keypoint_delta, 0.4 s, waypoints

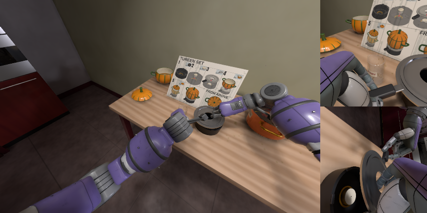R 298 407 381, -9 84 53, -97 5 -25, 24, tips 15 20 124, 16 74 126, 6 43 72, -10 41 64. L 131 416 334, 50 84 19, 30 3 -95, 5, tips 16 -34 124, 16 -62 125, 7 -45 62, -10 -43 56. Base. Head 5 43. Camera 507, 0 68 74, 100 0 0

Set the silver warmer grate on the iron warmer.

R527517520471500497505499499t498504499i500495499m500500496r500500497 L530517494495500519494501508t504467485i505531485m500500500r500500500 B500500500
